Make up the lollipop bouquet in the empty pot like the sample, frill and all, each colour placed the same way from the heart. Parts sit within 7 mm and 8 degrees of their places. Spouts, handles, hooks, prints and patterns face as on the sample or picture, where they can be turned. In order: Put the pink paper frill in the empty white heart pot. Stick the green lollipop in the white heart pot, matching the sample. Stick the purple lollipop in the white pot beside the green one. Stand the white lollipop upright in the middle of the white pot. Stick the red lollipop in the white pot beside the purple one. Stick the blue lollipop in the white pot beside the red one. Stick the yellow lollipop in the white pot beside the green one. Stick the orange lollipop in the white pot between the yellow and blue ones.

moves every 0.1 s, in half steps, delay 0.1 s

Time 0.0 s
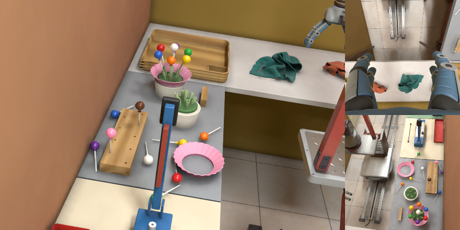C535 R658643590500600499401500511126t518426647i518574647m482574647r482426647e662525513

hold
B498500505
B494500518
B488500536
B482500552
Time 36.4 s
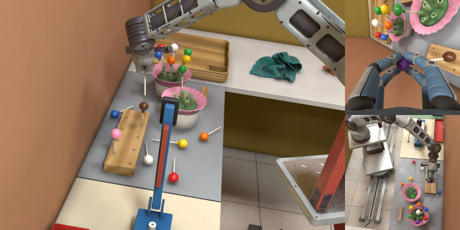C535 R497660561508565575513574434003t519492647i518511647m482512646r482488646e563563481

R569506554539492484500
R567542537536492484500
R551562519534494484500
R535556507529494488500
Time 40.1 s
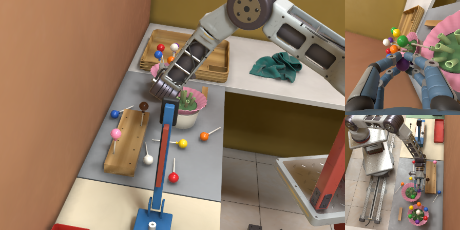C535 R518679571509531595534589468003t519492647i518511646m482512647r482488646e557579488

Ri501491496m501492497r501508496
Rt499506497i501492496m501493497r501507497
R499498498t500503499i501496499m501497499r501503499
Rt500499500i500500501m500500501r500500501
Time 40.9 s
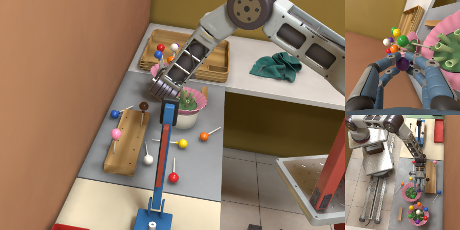C535 R518678571509531595534588468007t519490647i518513647m482514647r482486646e557579488

Rt499493500i500506500m500506500r500494500
Rt499487499i500511500m500510500r500489500
Rt499488500i500510500m500511500r500489501
R502500499t500493500i500506500m500506500r500494500
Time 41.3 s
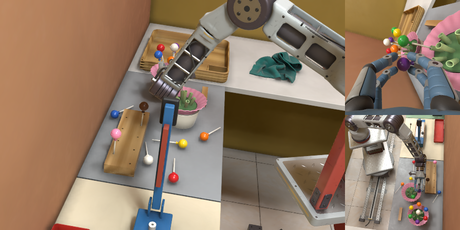C535 R518678571509531595534588468024t518480647i518520647m482521647r482479646e557579488

R498494483500496497500t500498500i500502500m500501500
R495484461502490493500t500499500i500501500m500499500
R494480441501482486500t500496500i500504500m500503500r500497500
R496484437500474479500t500495500i500505500m500504500r500496500
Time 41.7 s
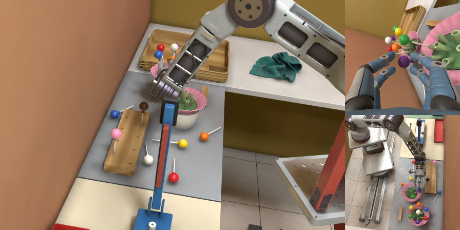C535 R517676566506530595538588470032t518476647i518524647m482524647r482475646e557577486

R496494435502470475500m500504500
R499502435502470475500
R499508435502470475500
R500510436500468476500
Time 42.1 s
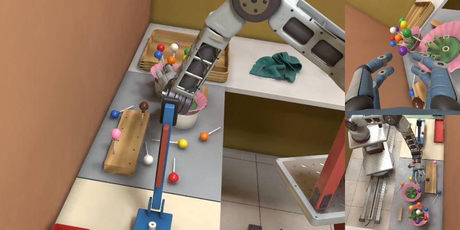C535 R516675553491529595557580481041t518471647i518528647m482528647r482471646e557570479

R498516438500468476500
R500518439502468475500
R500520439502468475500
R500522439500468476500
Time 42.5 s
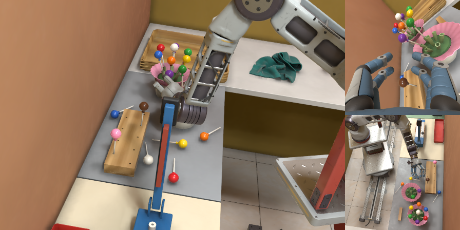C535 R516678540476531592573568496041t518471647i518529647m482528647r482471646e557568474

R501524441500470476500
R501526441502468475500
R500526442502468475500
R500528442500468473500
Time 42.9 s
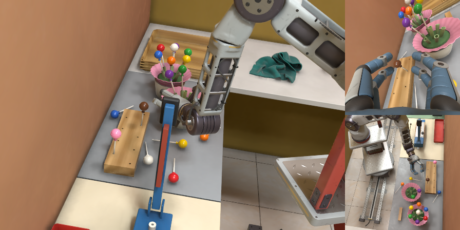C535 R516683528462536585582555514041t518471647i518529647m482528647r482471646e556567470

R498530440499468474500
R498530440500468476500
R497532445500468476500
R497534445502468475500
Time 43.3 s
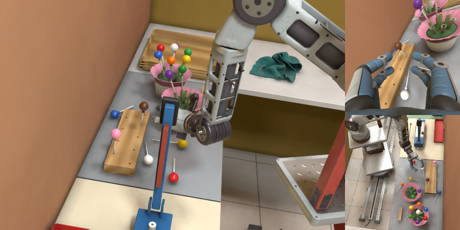C535 R515689516451543576586540532041t518471647i518529647m482528647r482471646e555567467

R494536444502468475500
R492540446500470476500
R489544451499470474500
R486548457499468474500
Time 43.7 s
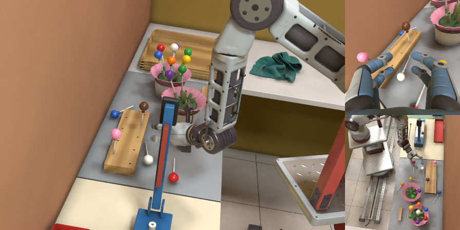C535 R514697505444551565582525551041t518471647i518529647m482528647r482471646e553569464

R479554470500470476500
R475558487501474480500
R480544496501482486500
R492522499
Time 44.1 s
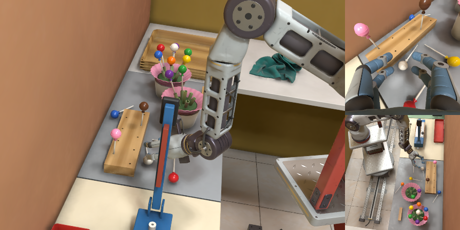C535 R510708499441560554574512566041t518471647i518529647m482528647r482471646e551574464

hold
hold
hold
R491516511
R480532520
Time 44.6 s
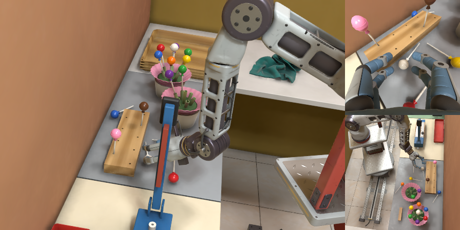C535 R509709499441561553573511568041t518471647i518529647m482528647r482471646e550576465

R477542525
R480536520t500502500i500498500m500498500r500501500
R486528512t500505500i500495500m500494500r500505500
R491518505t500508500i500491500m500491500r500508500
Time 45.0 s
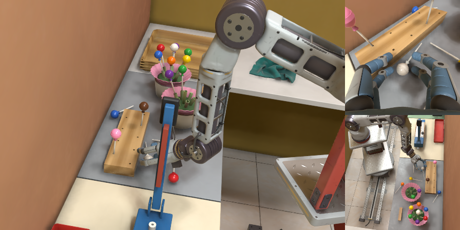C535 R505717504441561553573511568040t518472647i518528647m482528647r482472646e548583468

R495506504t500510500i500489500m500489500r500511500
Rt500505500i500495500m500495500r500504500
Rt500505500i500495500m500500499r500499500
Rt500502499i500496498m500494497r500506498
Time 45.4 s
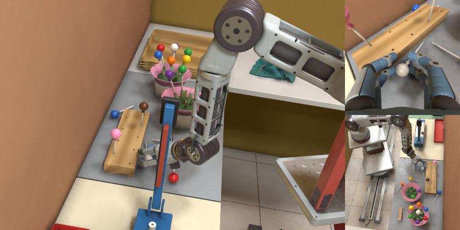C535 R504718504441561553573511568021t518482647i518519647m482521648r482477647e548585469

Rt500505498i500492497m500488496r500511497
Rt500506497i500490496m500486496r500514496
Rm500486496
Rt500502499i500496498
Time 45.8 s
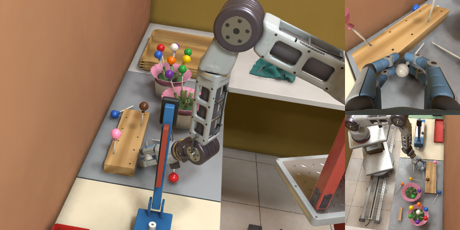C535 R504718504441561553573511568006t518488644i518510644m482520646r482478647e548585469

hold
R502492499498502501500
R506476498495506504500
R510456499491512511500
R515444502486520518500
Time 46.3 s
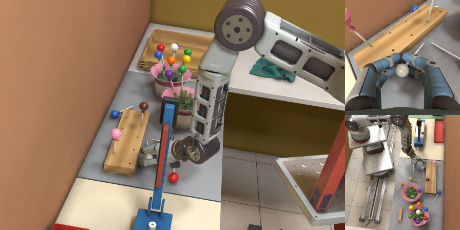C535 R505717504441561553574513566003t518489644i518507642m482520646r482478647e548583469

R518442508483526523500
R519442513480528526500
R520442520480528526500
R521442524481528524500
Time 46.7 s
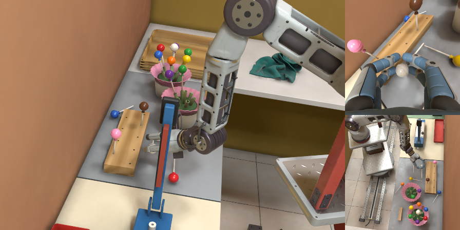C535 R508705505442559556580531552003t518489644i518507642m482520646r482478647e552574468

R522446528481528524500
R524450530481528524500
R523452533480530523500
R523454536480530523500
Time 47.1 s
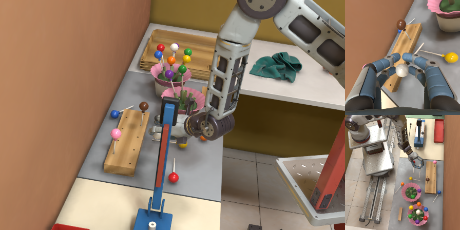C535 R512694511443557559581550530003t518489644i518507642m482520646r482478647e558564471

R522454537481530524500
R524458540481530524500
R523460541481530524500
R523462544483530523500
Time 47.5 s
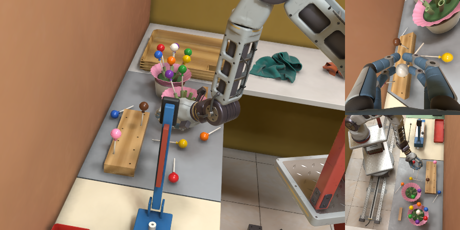C535 R517685518446556563575565506003t518489644i518507642m482520646r482478647e564556473

R521462542482528521500
R521464542482528521500
R523464544481530524500
R521468545483532523500
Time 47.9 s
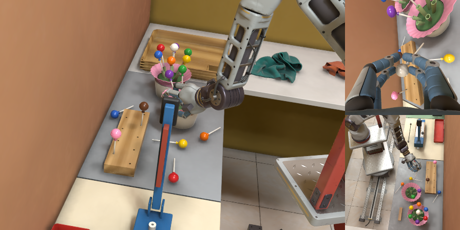C535 R521678527450556566563576483003t518489644i518507642m482520646r482478647e571549477

R522468547483530523500
R521470548483530523500
R522470547483530523500
R520470547483532523500
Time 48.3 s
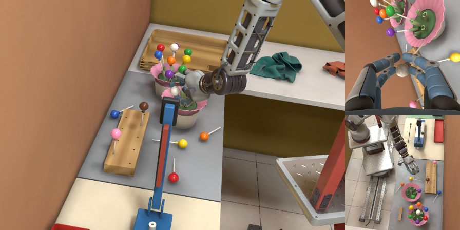C535 R526671536456557569544581461003t518489644i518507642m482520646r482478647e578544480

R520468547483532523500
R520470547483530523500
R520472547484530524500
R518474548484530524500
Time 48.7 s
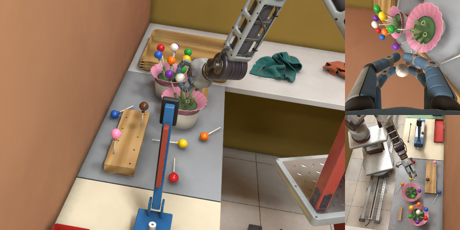C535 R530665546461559571521580444003t518489644i518507642m482520646r482478647e584540482

R519474549484532524500
R519476549483530523500
R519482549484530522500
R519486552484530522500
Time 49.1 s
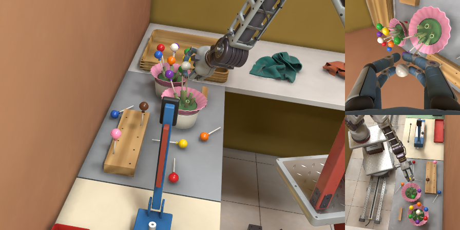C535 R534660556467561572495575434003t518489644i518507642m482520646r482478647e589538484

R518500548486530523500
R515518538487526522500
R507526523491518514500
R504516510
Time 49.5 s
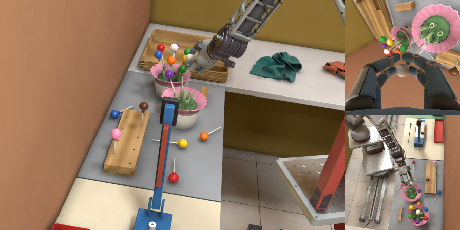C535 R537660565471564571470565430003t518489644i518507642m482520646r482478647e591538488

R501504504498502501500
hold
R500500500
hold
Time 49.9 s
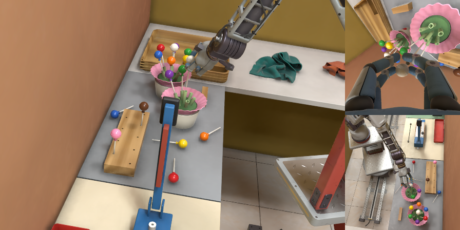C535 R538663566472565571466562430003t518489644i518507642m482520646r482478647e591540490

hold
hold
R500502500
R500506500
R500512500
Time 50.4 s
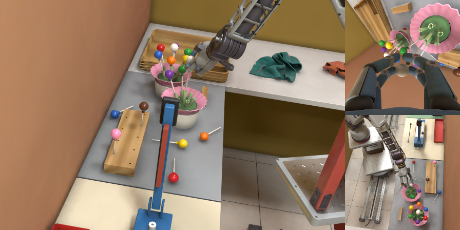C535 R538663566472565571466562430003t518489644i518507642m482520646r482478647e591540490

R500512500
R500512500
R500512500498500501500
R500512500
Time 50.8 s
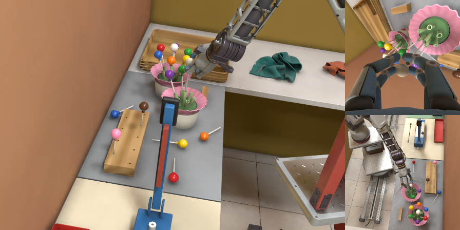C535 R538665566472565571466562430003t518489644i518507642m482520646r482478647e590541491

R500510500
R500510500
R500512500
R500512500
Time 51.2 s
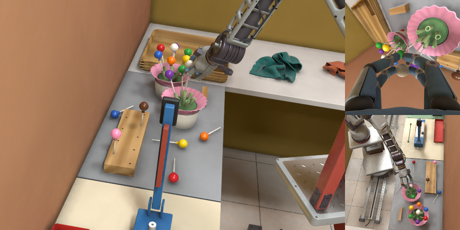C535 R537667566472565571466562429003t518489644i518507642m482520646r482478647e589542492

R500512500
R500514500
R500514500
R500512500
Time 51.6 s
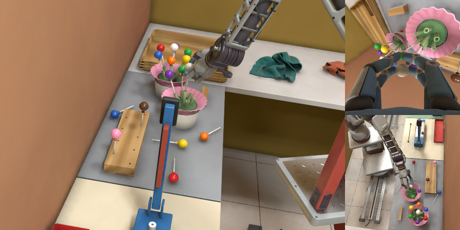C535 R538670566472565571466562429003t518489644i518507642m482520646r482478647e588544493

R500512500
R500512500
R500512500
R500512500
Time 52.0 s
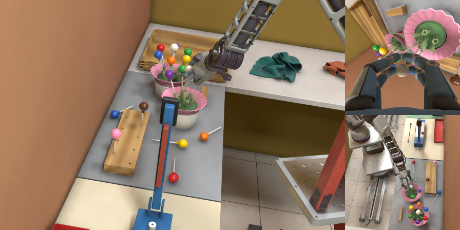C535 R538672566472565571466562429003t518489644i518507642m482520646r482478647e586546494

R500514500
R500512500
R500508500
R500500500
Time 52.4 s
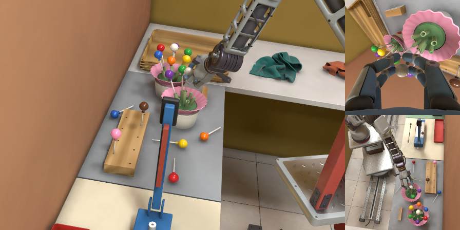C535 R537674566472565571466562429003t518489644i518507642m482519646r482477647e585547495

hold
hold
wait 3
R500498500i500501501m500488496
Rt500496501i500505502m500493497r500509497
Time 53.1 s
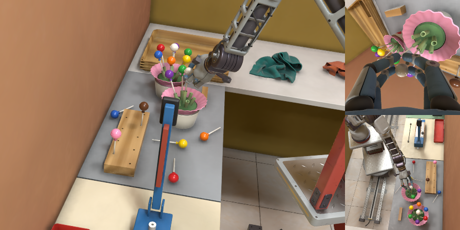C535 R537674566472565571466562429003t518489644i518507642m482519646r482477647e585547495

R500498500t500488503i500514504m500503500r500501499
R500498500t500484503i500519504m500509500r500495500
R500494497i500517502m500509500r500493500
R501492492500502500500t500493500i500510501m500508500
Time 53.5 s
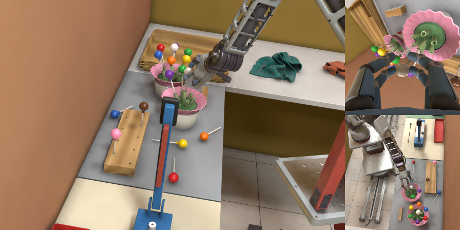C535 R538674566472565571466562429030t518476647i518522646m482524646r482475646e586547495

R500488473494506500500m500503500r500497500
R499488453489512499500t500499500
R493496429483518499500
R489512411480522499500
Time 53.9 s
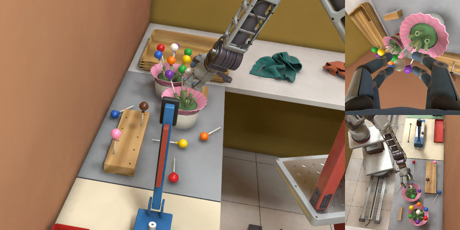C535 R538672560476568569462559428041t518471647i518528647m482529647r482471647e586544491

R487526400477524499500
R487534400477524499500
R485538401477526499500
R485540404477526499500
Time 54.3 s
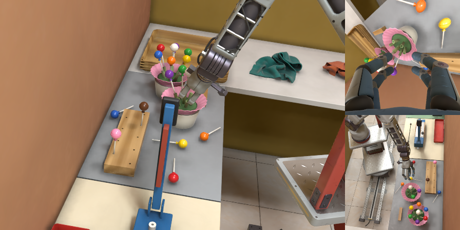C535 R536677540487578561451548428041t518471647i518528647m482529647r482471647e581543481

R484540405475526498500
R484542405475524498500
R482542407476526500500
R483546408477526499500
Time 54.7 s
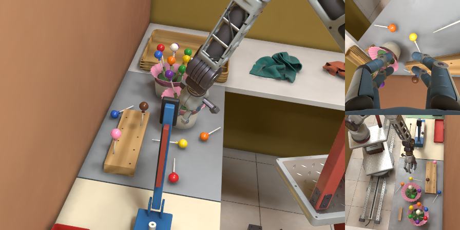C535 R533685521498587549439538431041t518471647i518528647m482529647r482471647e574545474

R485546410477526499500
R485546410476524500500
R485546410476524500500
R483548411475526498500
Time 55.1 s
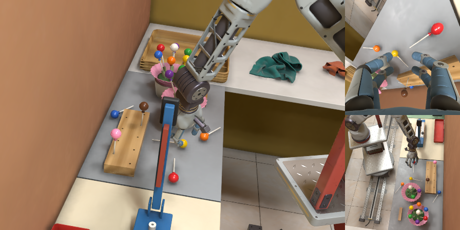C535 R530695502506593535427528437041t518471647i518528647m482529647r482471647e567550468

R484552413475526498500
R486552417476526500500
R489552430479524500500
R491548447479522500500
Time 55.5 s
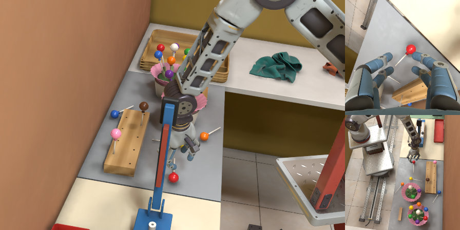C535 R528705484512598518417520447041t518471647i518528647m482529647r482471647e561557463

R493532471
hold
R502502499
hold
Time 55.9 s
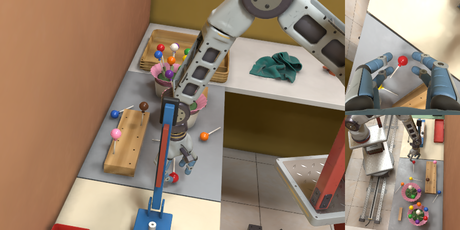C535 R527710479513599510414516453041t518471647i518528647m482529647r482471647e557562463

hold
hold
R503520500
R507540502499500498500
R508552503
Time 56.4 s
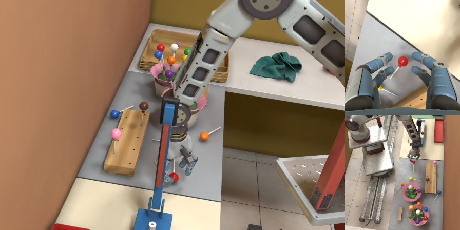C535 R527713479513599510414516452041t518471647i518528647m482529647r482471647e557563463

R505544503t500502500i500498500m500498500r500502500
R501532502t500505500i500495500m500495500r500505500
R501520502t500509500i500491500m500492500r500508500
Rt500510500i500489500m500490500r500510500
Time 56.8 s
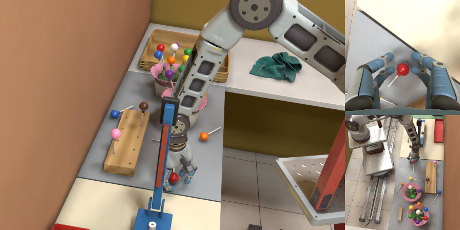C535 R528721479514599509414517452035t518475647i518526647m482526647r482474647e553570465

R501504502t500505500i500495500m500495500r500505500
Rt500504500i500495500m500501500r500499500
Rt500502499i500496498m500495498r500505498
Rt500505497i500492496m500489496r500511496
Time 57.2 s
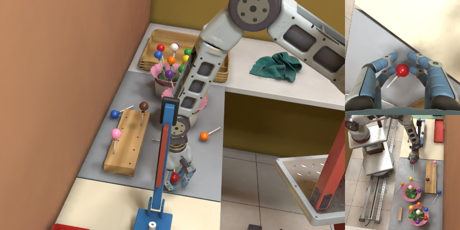C535 R528721479514599510414517452019t518483647i518517647m482523647r482477647e553571465

Rt500506497i500490496m500486496r500514496
Rt500505498m500487496r500513496
Ri500496499
hold
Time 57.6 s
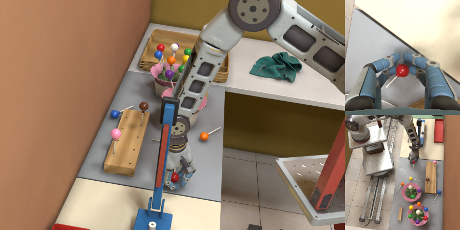C535 R528721479514599510414517452003t518489644i518508643m482521646r482479646e553571465

hold
R497486500
R497468503
R495442512494506508500
R493426525485516516500
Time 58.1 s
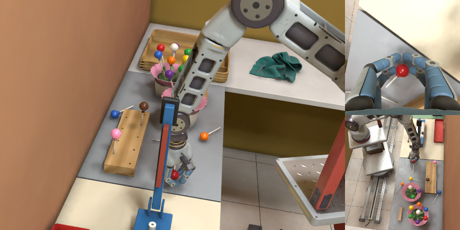C535 R528718480513599509414516452002t518489643i518508643m482521646r482479646e554568465

R490418540477522520500
R488422547476524521500
R491426556476524521500
R490430559476524521500
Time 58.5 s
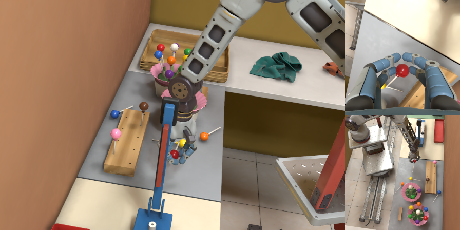C535 R525702487500600494406498465002t518489643i518508643m482521646r482479646e564556473

R491432566477524520500
R490436567477524520500
R491438569477524523500
R491442572477524523500
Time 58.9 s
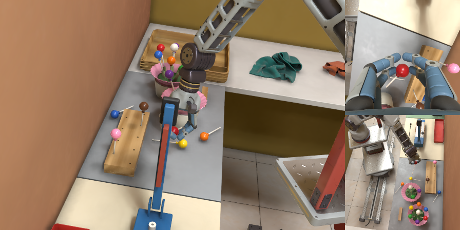C535 R523688500484597479403480483002t518489643i518508643m482521646r482479646e576549484

R492442573476524521500
R492444576476522521500
R495446576477522523500
R493448578479524521500
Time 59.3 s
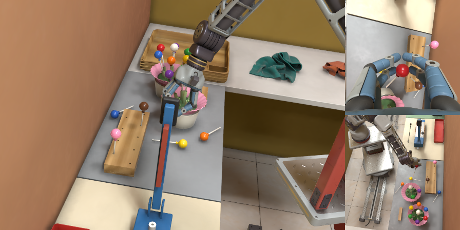C535 R520677514466588468406465503002t518489643i518508643m482521646r482479646e585547493

R493450578477524520500
R493452578476524521500
R495456579476524521500
R497458582477524523500
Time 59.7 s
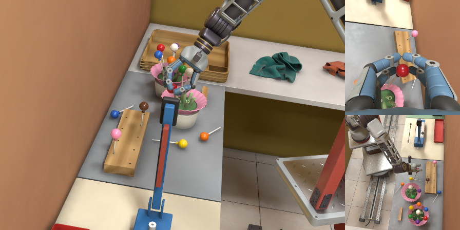C535 R518666529448577462415454525002t518489643i518508643m482521646r482479646e592548502

R500466585479524521500
R503478588479524521500
R505500573477522520500
R509520553480520517500
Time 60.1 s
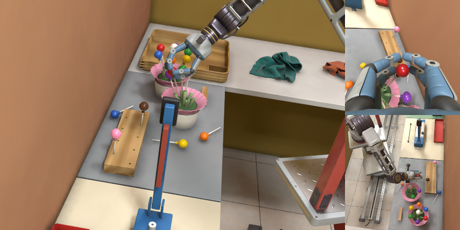C535 R517660546432562462427448545002t518489643i518508643m482521646r482479646e597553512

R508522527488514513500
R505512512495506507500
hold
hold
